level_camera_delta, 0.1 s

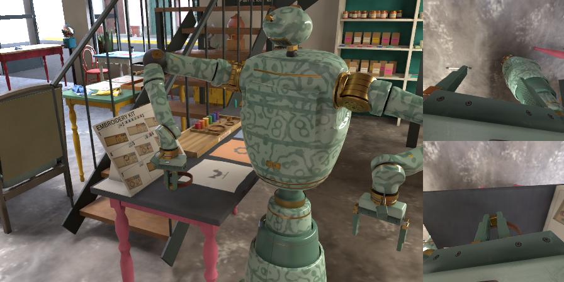R -158 624 1221, 0 100 0, -96 0 28, 15. L 458 629 890, 0 100 0, -78 0 63, 110. Base. Camera 1520, -1 35 94, 100 2 0

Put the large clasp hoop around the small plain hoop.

R506479508500500500494 L500500500 B500500500
